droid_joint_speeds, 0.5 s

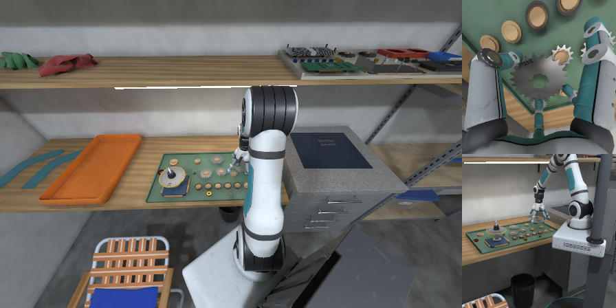R joints 35 21 117 0 42 -12, 437 -268 91, 0 0 -100, 92 -39 0, 93, tips 0 -54 147, 98 -31 140, 32 44 147, -32 44 146, -98 -32 140. Torso joints 632. Base. Camera 7 137 781, 57 -42 -71, -59 -81 0

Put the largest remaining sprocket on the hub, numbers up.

[-0.47, -0.17, 0.02, 0.00, 0.15, 0.47, 0.51, 0.000, 0.000, 0.000, 0.000, 0.000, 0.000, 0.000, 0.000, 0.000, 0.000, 0.000, 0.000, 0.000, 0.000, 0.000, 0.000, 0.000, 0.000, 0.000]
